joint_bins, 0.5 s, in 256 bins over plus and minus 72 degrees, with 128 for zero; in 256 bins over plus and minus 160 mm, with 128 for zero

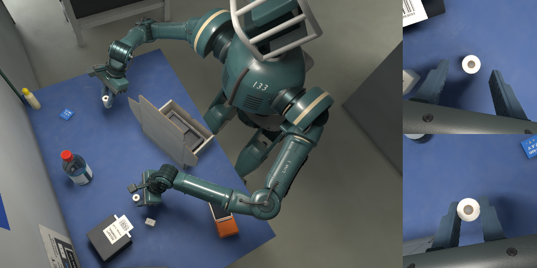R joints 29 58 -13 122 -122 97 31, 459 -330 182, 46 3 -88, 7 -100 1, 24. L joints 77 21 -90 83 -117 60 33, 572 7 71, 39 -27 -88, -57 -82 0, 53. Torso joints 381. Base. Camera 675 306 1136, -37 -29 -89, -74 67 9

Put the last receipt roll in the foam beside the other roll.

128 128 128 128 128 128 128 42 123 123 127 117 126 122 124 122 128 128 128 128
